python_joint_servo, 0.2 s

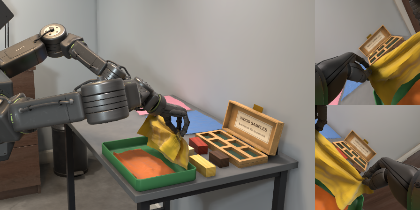R joints 118 52 -119 113 -131 57 -100, 594 -217 938, 28 -2 -96, 96 -5 28, 0, tips 11 34 103, 19 42 105, 4 43 103, -11 38 102, -23 40 92. L joints 114 11 -115 94 56 -62 95, 604 -35 937, 28 -2 -96, -96 6 -28, 0, tips 18 -44 100, 18 -54 105, 4 -34 103, -10 -41 102, -23 -42 92. Torso joints 592. Base. Camera -97 -1320 1412, 47 84 -29, 88 -48 2
right.servo_j([2.059, 0.914, -2.080, 1.969, -2.281, 1.002, -1.743])
right.gripper.move(0.000)
right.move_thumb(0.011, 0.034, 0.103)
right.move_index(0.019, 0.042, 0.105)
right.move_middle(0.004, 0.043, 0.103)
right.move_ring(-0.011, 0.038, 0.102)
right.move_little(-0.023, 0.040, 0.092)
left.servo_j([1.997, 0.200, -2.002, 1.640, 0.978, -1.089, 1.650])
left.gripper.move(0.000)
left.move_thumb(0.018, -0.044, 0.100)
left.move_index(0.018, -0.054, 0.105)
left.move_middle(0.004, -0.034, 0.103)
left.move_ring(-0.010, -0.041, 0.102)
left.move_little(-0.023, -0.042, 0.092)
torso.move(0.592)
base.move(0.000, 0.000, 0.000)

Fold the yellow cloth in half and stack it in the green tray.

right.servo_j([2.058, 0.909, -2.079, 1.969, -2.282, 1.004, -1.739])
right.move_thumb(0.017, 0.065, 0.085)
right.move_index(0.014, 0.020, 0.093)
right.move_middle(0.004, 0.039, 0.101)
left.servo_j([1.998, 0.205, -2.003, 1.643, 0.977, -1.088, 1.649])
left.move_thumb(0.018, -0.064, 0.086)
left.move_index(0.017, -0.037, 0.098)
left.move_middle(0.004, -0.029, 0.099)
left.move_ring(-0.010, -0.042, 0.102)
